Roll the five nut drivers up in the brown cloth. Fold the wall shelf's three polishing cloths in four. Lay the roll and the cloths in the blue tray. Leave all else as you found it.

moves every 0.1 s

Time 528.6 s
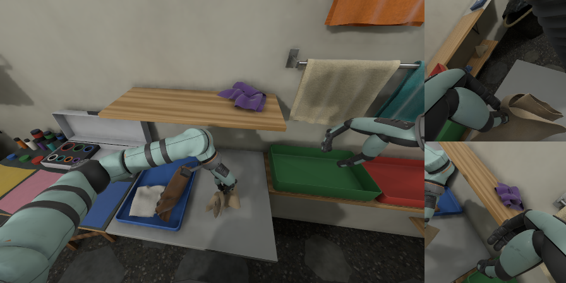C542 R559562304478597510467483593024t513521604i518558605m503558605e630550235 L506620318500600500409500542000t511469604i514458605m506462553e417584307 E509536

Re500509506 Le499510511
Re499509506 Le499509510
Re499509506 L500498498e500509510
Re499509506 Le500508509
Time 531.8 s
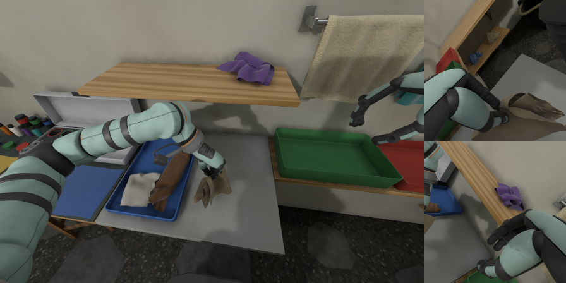C546 R557546295478597510466483593024t513521604i518558605m503558605e629540230 L493600309500600500403500523000t511469604i514458605m506462553e404571302 E509536

L473491500500486500500
L473492500500486500500
L474492502500486500500
L475493502500485500500
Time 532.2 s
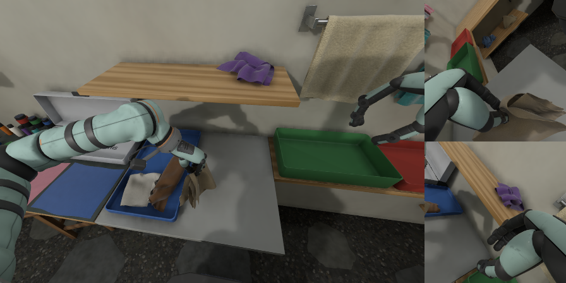C546 R557546296478597510466483593024t513521604i518558605m503558605e629540230 L483597310500600500400500503000t511469604i514458605m506462553e391566294 E509536

L475495501500485500500
L475496501500486500500
L475498502500486500500
L475499502500485499500
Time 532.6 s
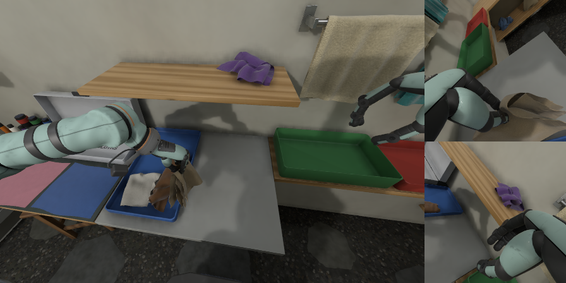C546 R557546296478597510466483593024t513521604i518558605m503558605e629540230 L471596311501600500403501478000t511469604i514458605m506462553e380561284 E509536

L475499504501485499500
L475499505501486499500
L476499506501486499500
L476500507501485499500
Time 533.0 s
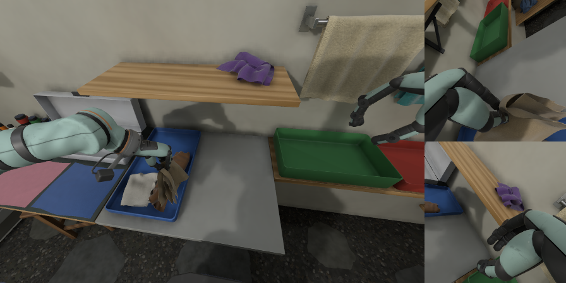C546 R557546296478597510466483593024t513521604i518558605m503558605e629540231 L460596314503600502410503456000t511469604i514458605m506462553e373554273 E509536

L476500508501485499500
L477499509501486499500
L478499510501486499500
L478500510501485499500
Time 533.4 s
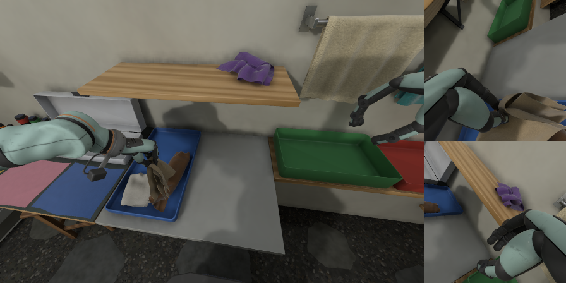C546 R557546296478597510466483593024t513521604i518558605m503558605e629540231 L451597318504600504420505440000t511469604i514458605m506462553e369546264 E509536

L479500511501485499500
L480499511501486499500
L481500512501486499500
L482500512501485499500
